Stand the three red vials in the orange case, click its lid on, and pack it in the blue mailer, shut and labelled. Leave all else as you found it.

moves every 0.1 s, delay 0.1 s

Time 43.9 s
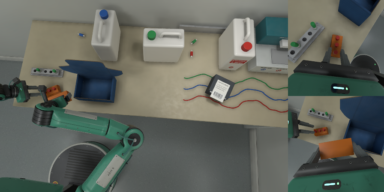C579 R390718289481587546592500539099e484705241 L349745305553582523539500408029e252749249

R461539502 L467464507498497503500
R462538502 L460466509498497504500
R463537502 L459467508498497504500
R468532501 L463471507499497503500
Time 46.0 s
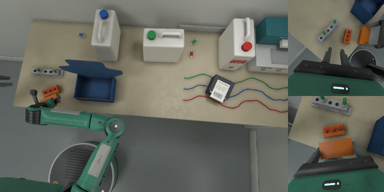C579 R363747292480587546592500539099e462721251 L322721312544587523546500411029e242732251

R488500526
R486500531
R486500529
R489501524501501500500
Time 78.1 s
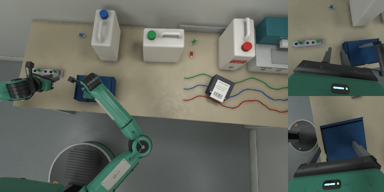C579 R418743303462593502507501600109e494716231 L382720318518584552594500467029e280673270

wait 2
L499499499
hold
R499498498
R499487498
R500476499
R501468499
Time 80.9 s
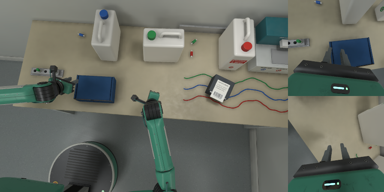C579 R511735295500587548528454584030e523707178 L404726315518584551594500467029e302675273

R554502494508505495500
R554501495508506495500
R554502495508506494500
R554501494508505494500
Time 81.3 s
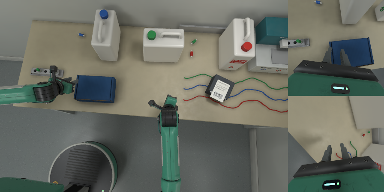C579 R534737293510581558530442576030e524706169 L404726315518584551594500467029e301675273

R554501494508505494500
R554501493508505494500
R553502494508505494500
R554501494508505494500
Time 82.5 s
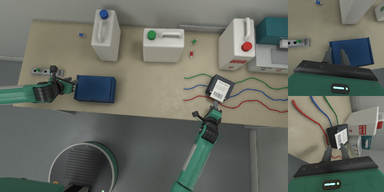C579 R595739286538556574527417549030e524707166 L404727315518584551594500467029e301675273

hold
hold
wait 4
R499497500
hold
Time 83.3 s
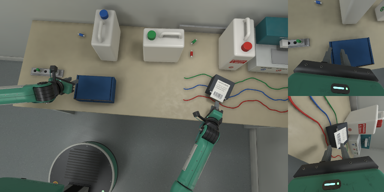C579 R597740286539555574526416548030e524707166 L404727315518584551594500467029e301675273

hold
R498498499
hold
R499499500
R502503505
R506508512501500499500
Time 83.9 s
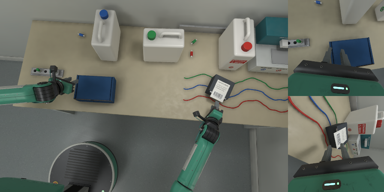C579 R597739286539555574526416548030e524708167 L404726315518584551594500467029e301675273

R508510517
R509509518501500499500
R508504517
R507500515
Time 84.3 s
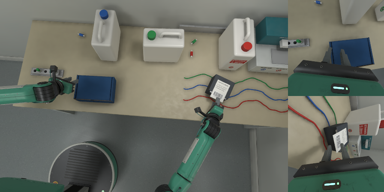C579 R600744293539554575525416547030e523711176 L404727316518584551594500467029e301675273

R504494510
R501491505
R500492500
hold
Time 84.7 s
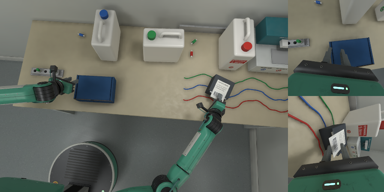C579 R603743298540553575525415547030e521713184 L404727316518584551594500467029e301675273

hold
R498498499500500499470
R498498499
hold
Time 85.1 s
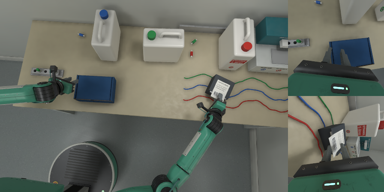C579 R603742298540553575525415547026e521713184 L404726316518584551594500467029e301675273

hold
hold
hold
R499490499
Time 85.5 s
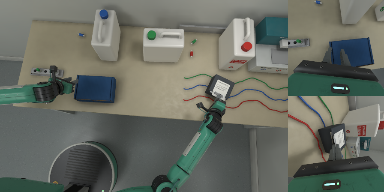C579 R603742298540553575525415547000e521713184 L404726315518584551594500467029e301675273

R498481498
R496474493
R492471487
R485467479500499500500
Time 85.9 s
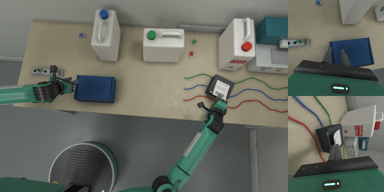C579 R603736297540553575525415547000e522710182 L404727316518584551594500467029e301675273

R476465476501497500500
R462470484501491501500
R450479496501485501500
R443488505501481501500
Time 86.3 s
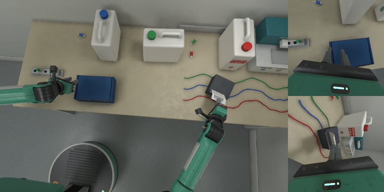C579 R593723289536553577522415548000e524705167 L404726315518584552594500467029e301675273

R441493509501480501500
R441494511502480501500
R440494511502480502500
R440494510501480502500
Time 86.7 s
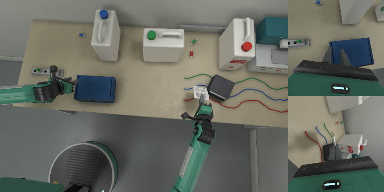C579 R569720292513552585509414551000e525704161 L404727316518584551594500467029e301675273

R440493509501479501500
R440494509502479501500
R441494509502480501500
R441494508501480501500e500503514
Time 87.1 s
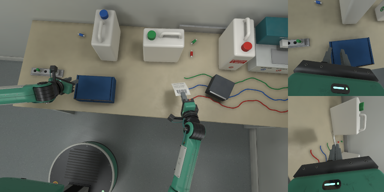C579 R545718297488550586496413550000e525704161 L404727315518584551594500467029e301675273

R441494508501480501500e500502517
R442493507501480501500
R442493507501480501500
R442494506501480502500
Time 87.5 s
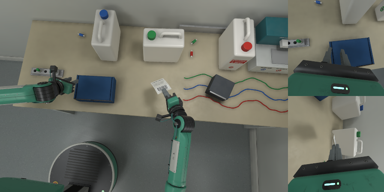C579 R521716301463549579483413545000e524705166 L404727315518584551594500467029e301675273

R442494506502480502500
R443493506502480501500
R443494506501481501500
R443494505501481501500
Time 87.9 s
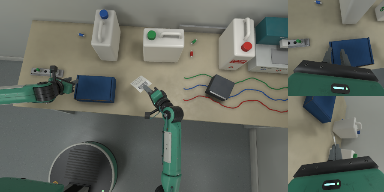C579 R497714304441546566472411537000e523709177 L404727315518584551594500467029e301675273

R443495505501480501500e490507536
R444497505502480501500e488507538
R445501505502481501500e486508539
R445506504501481501500e484510538
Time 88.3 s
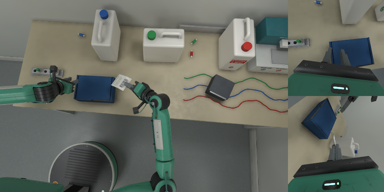C579 R473712307424544547464410526000e519712191 L404726316518584551594500467029e302675273

R445510504501481501500
R446514504501481501500
R450517504501482500500
R457516503501485500500
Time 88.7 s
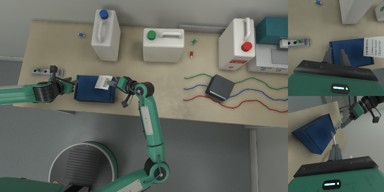C579 R450717310413543525460410514000e512716206 L404727316518584551594500467029e302675273

R465513502501488501500
R475509500501491501500
R483505500501494500500
hold
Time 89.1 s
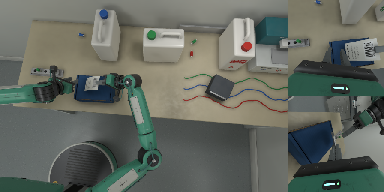C579 R435723311410542509459409505000e505721217 L404727316518584551594500467029e302675273

R497499499
R499499499
hold
hold
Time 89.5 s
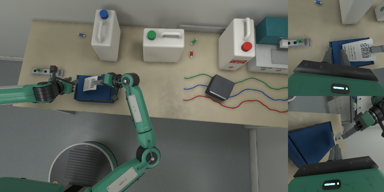C579 R433724311410542507458409503000e504721219 L404726315518584551594500467029e302675273

hold
hold
R500500499
hold
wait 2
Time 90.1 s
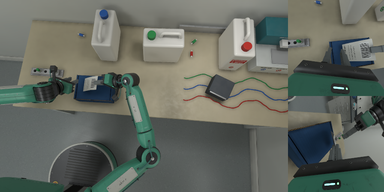C579 R433724312410542507458409503000e504721219 L404727315518584551594500467029e302675273

R498505497500499499500e499499501 L505502497
R498512495 L510505495
R499517495500499498500 L514508493
R500519495500499497500 L515509493
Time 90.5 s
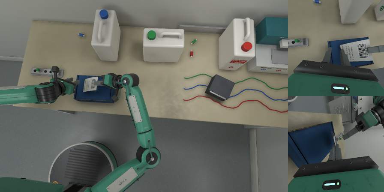C579 R433727311410543506457410503000e504721218 L406728315518584551594500467029e304675273

R500517496500499497500 L515509494500500499500
R502516497500500497500 L514508496
R503515499500500496500 L513508497500500499500
R503514499500500495500 L513508497500500499500
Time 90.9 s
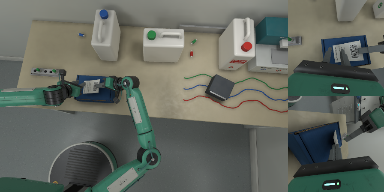C579 R434735310412546505454411503000e504724217 L413732313519584551594499467029e310678273

R502512499500500496500 L513509498500500498500
R502509498500500497500 L512509498500500498500
R501504499 L510508498
R500500499 L508507499500500499500
